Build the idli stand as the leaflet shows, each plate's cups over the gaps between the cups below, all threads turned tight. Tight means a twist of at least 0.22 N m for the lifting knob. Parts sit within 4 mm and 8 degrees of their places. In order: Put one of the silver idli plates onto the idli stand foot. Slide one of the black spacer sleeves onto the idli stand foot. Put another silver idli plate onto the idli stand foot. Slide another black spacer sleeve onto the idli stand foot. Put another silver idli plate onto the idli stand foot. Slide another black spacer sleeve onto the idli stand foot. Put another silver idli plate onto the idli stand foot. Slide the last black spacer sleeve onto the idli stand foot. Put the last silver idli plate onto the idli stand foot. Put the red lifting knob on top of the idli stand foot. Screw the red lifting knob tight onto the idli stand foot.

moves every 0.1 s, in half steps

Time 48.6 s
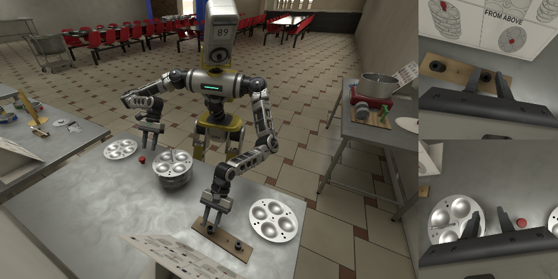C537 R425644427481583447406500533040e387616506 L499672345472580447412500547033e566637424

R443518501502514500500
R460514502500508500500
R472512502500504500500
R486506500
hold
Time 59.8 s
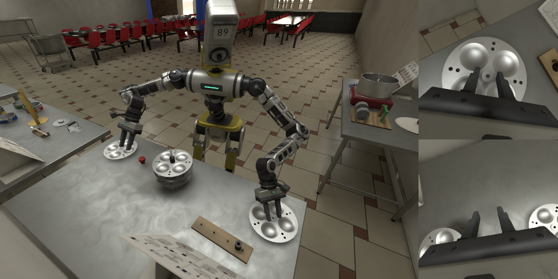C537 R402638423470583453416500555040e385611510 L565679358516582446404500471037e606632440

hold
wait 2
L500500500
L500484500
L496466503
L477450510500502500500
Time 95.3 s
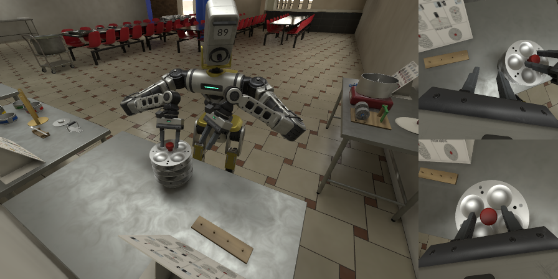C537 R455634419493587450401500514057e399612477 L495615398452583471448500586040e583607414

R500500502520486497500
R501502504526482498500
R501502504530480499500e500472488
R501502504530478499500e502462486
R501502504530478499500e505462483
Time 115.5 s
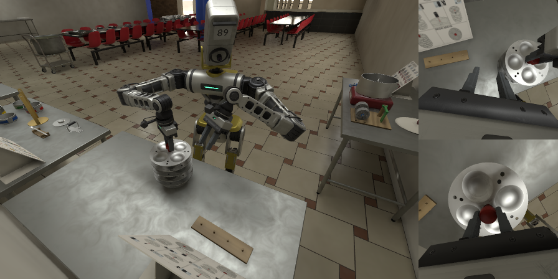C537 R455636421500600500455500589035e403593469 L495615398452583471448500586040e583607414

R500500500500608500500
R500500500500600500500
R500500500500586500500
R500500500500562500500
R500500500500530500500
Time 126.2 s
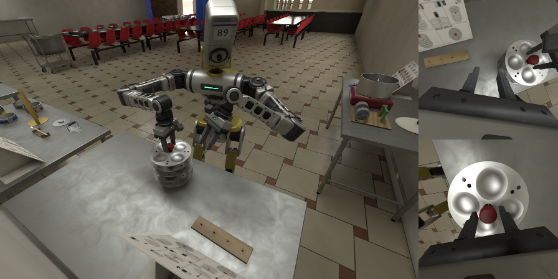C537 R455637421500600500466500406048e403594469 L495616398452583471448500586040e583607414

R500500500500392500500
R500500500500392500500e500494500
R500500500500394500500
R500500500500394500500
R500500500500392500500
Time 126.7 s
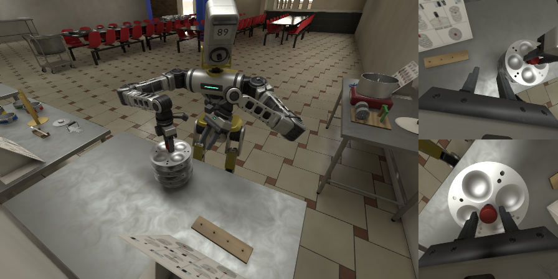C537 R455637421500600500552500414048e403593469 L495615398452583471448500586040e583607414

R500500500500392500500
R500500500500394500500
R500500500500394500500
R500500500498394500500
R500500500498396500500
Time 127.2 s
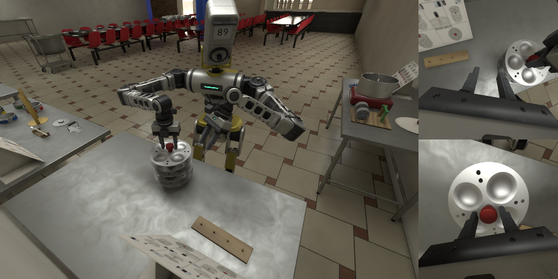C537 R455637421500600500600500505048e403594469 L495616398452583471448500586040e583607414

R500500500500406502500
R500500500500422502500
R500500500500454500500
hold
hold
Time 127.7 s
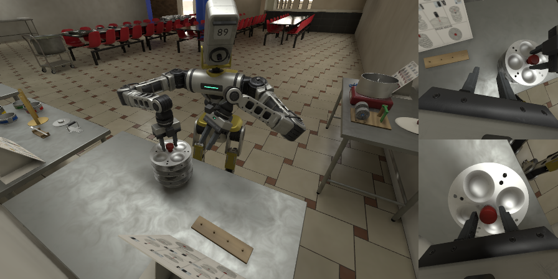C537 R455637421500600500582500558048e403594469 L495615398452583471448500586040e583607414

hold
R500500500500500500460
R500500500500500500460
R500500500500500500465
hold
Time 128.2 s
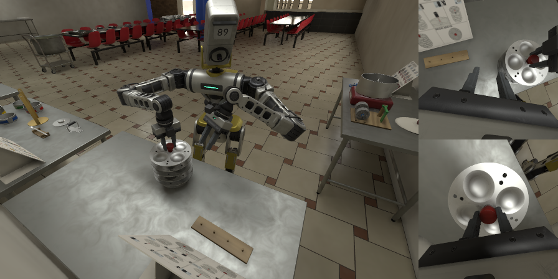C537 R455637421500600500582500558035e403594469 L495615398452583471448500586040e583607414

R500500500500520500500
R500500500500554500500
R500500500500584500500
R500500500500602500500
R500500500500608500500
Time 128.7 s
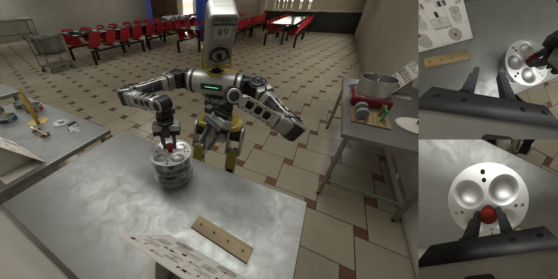C537 R455637421500600500600500507035e403594469 L495616398452583471448500586040e583607414

R500500498500610500500e502494498
R500500498500612500500
R498500500500612500500
R498500500500612500500
R498500500500612500500
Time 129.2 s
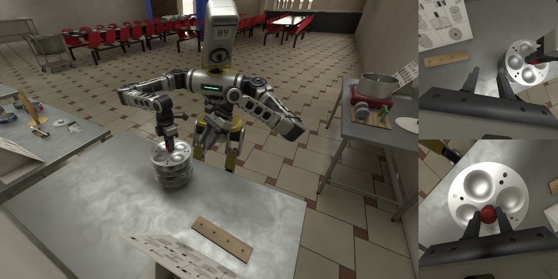C537 R455637421500600500549500413035e403593469 L495615397452583471448500586040e583607414

R498500500500610500500
R498500500500610500500
R498500500500612500500
R498500500500612500500
R498500500500612500500
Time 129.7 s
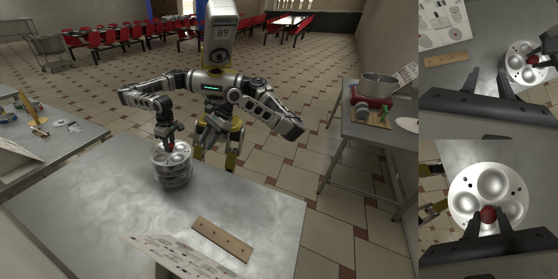C537 R455637421500600500461500408035e403594469 L495616397452583471448500586040e583607414

R498502500500612500500
R498504500500612500500
R498504500500610500500
R498506500500610500500
R498506502500612500500
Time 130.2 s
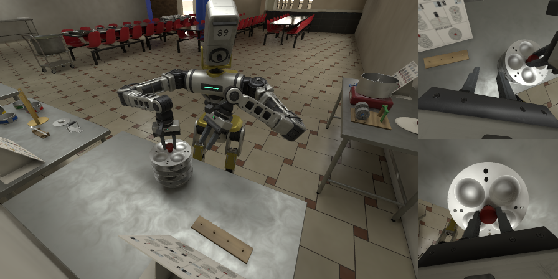C537 R455637421500600500401500485035e403594469 L495615398452583471448500586040e583607414

R498508502500604500500e495498505
R498510502500590500500
R500510502500564500500
R500510502500532500500
hold
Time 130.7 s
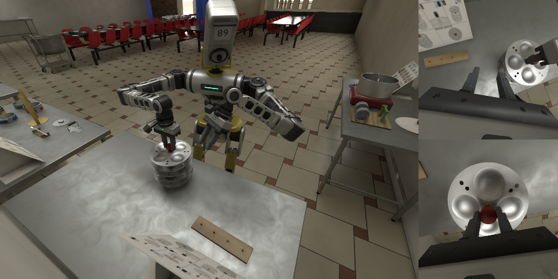C537 R455637421500600499414500552035e403593469 L495615398452583471448500586040e583607414

hold
R500510502502514500500
R500510502502530500500
R500510502502538500500
R500510502502538500500
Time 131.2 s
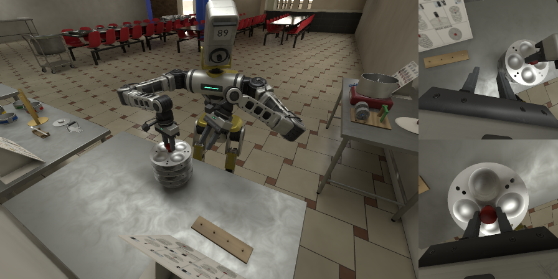C537 R455637421500600499425500566035e403593469 L495615398452583471448500586040e583607414

R500510502502538500500
R500510502502538500500
R500510502500538498500
R500510500500540498500
R500510500502540500500
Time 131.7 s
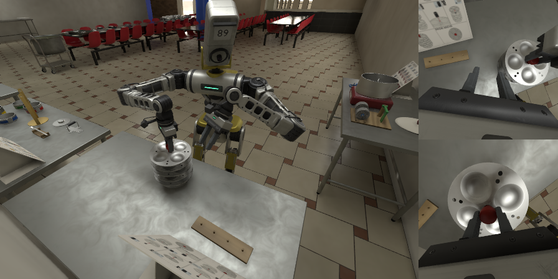C537 R455637421500600500456500590035e403594469 L495615398452583471448501586040e583607414

R500510500500540500500
R500510500500540498500
R500510500500540498500
R500510500500540500500
R500510500500538500500
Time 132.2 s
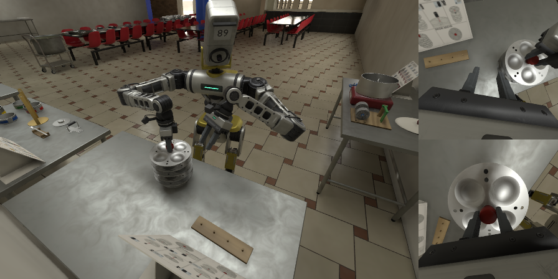C537 R455637421500600500489500599035e403594469 L495615398452583471448501586040e583607414

R500510500500530500500
R500500498500488500500
hold
R500500500500488500500
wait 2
R502506502
R502510502500500500500
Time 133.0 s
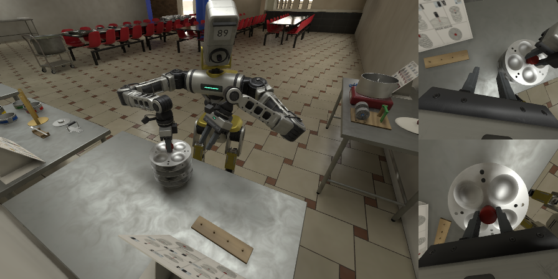C537 R455637420499600500488500599035e403594469 L495615398452583471448500586040e583607414

R502510502500508500500
R500510502500520500500
R500510500500528500500
R500510500502528500500
hold
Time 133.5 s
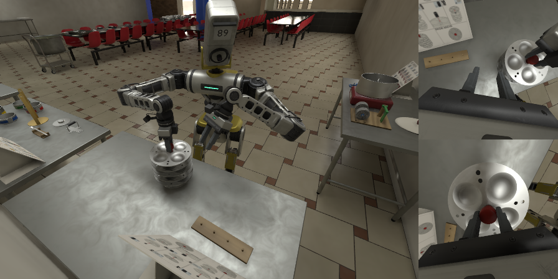C537 R455637421500600499502501600035e403594469 L495615398452583471448501586040e583607414

R498510500502510500500
hold
hold
R498506500502506500526
R498498500
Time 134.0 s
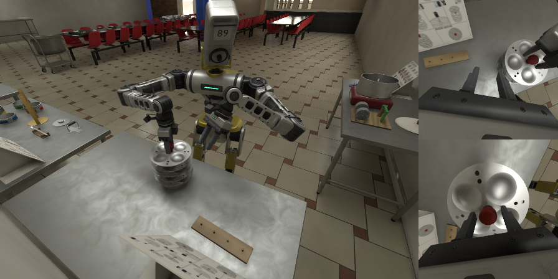C537 R455638421500600500505500600061e403594469 L495616398452583471448500586040e583607414

R500478500
R498460502
R485452510e488458514
R467450523500500500500e475454530
R448466541e458476551
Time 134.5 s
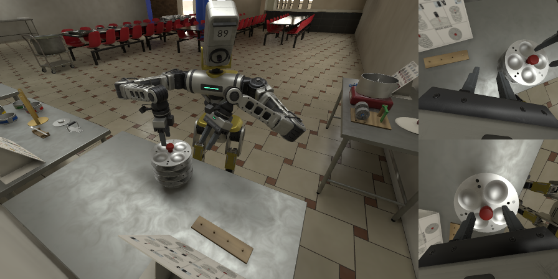C537 R450627424500600500506500600061e400587472 L495615398452583471448500586040e583607414

R432488554
R422502559
R423504561
R424504559
R430504554
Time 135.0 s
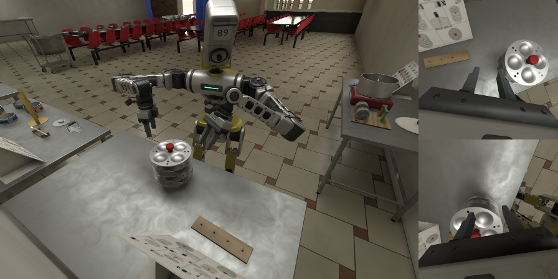C537 R432627438500600500506500600061e387588492 L495615398452583471448500586040e583607414

R444502543
R462500528
R482500513
hold
R500500500
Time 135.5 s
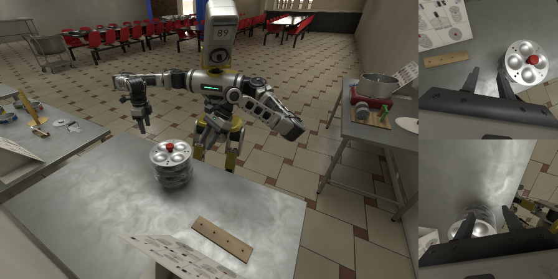C537 R424627445500600500506500600061e384589503 L495616398452583471448500586040e583607414

hold
hold
hold
hold
hold
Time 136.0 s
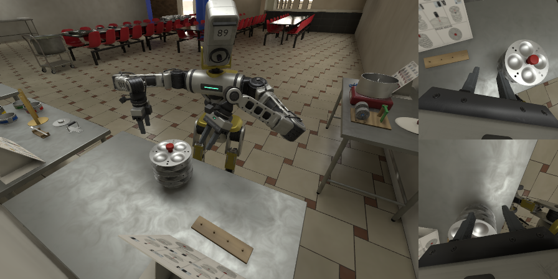C537 R424627445500600500506500600061e384589503 L495615398452583471448500586040e583607414

done
